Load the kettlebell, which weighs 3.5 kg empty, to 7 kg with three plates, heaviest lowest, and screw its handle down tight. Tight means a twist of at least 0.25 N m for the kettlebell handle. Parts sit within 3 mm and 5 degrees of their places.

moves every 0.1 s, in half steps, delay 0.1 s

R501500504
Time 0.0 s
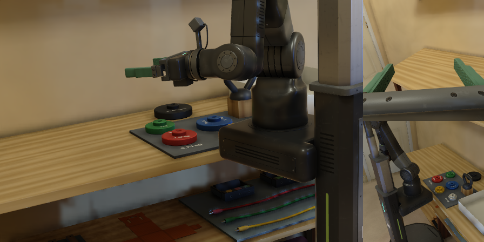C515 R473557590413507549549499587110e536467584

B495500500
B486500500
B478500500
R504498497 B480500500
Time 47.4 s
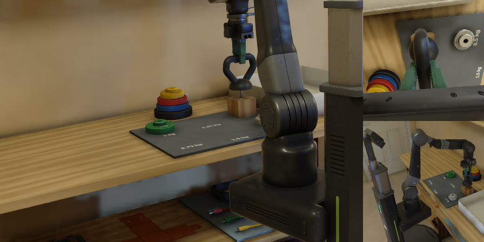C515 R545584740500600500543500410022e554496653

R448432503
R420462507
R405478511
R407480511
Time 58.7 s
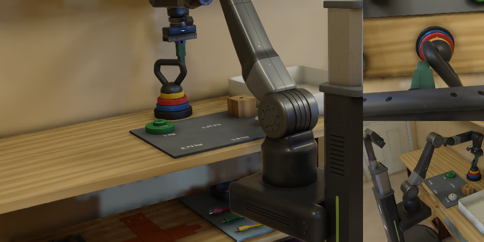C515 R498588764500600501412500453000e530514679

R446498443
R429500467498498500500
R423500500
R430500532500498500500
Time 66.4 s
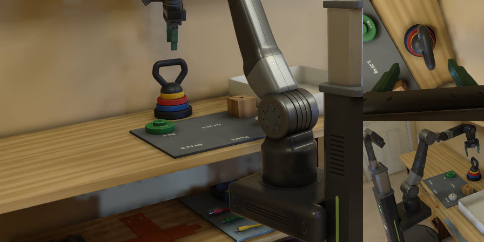C515 R492569757491598517487482597088e535503663

R526492454513500506500
R515496474506500503500
R506498487502500502500
hold
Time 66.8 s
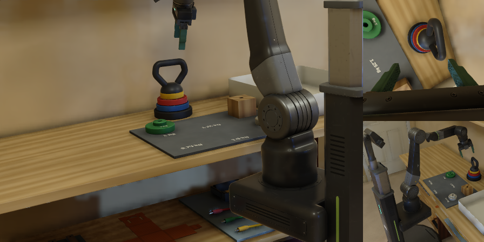C515 R497567747486595527488471595088e545496649

hold
hold
hold
hold
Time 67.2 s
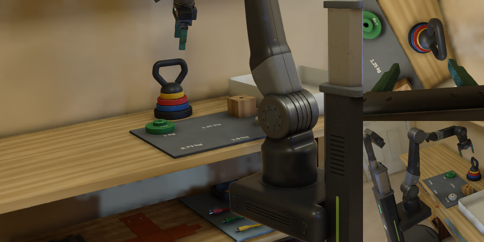C515 R497567747485595527488471595088e545496648

R500498498
hold
hold
hold
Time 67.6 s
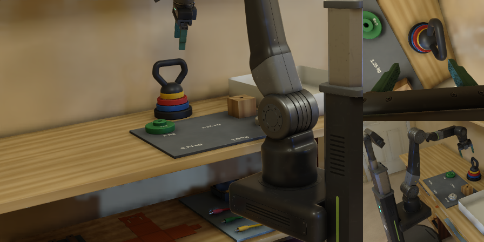C515 R497567747485595527488471595088e545496648

done
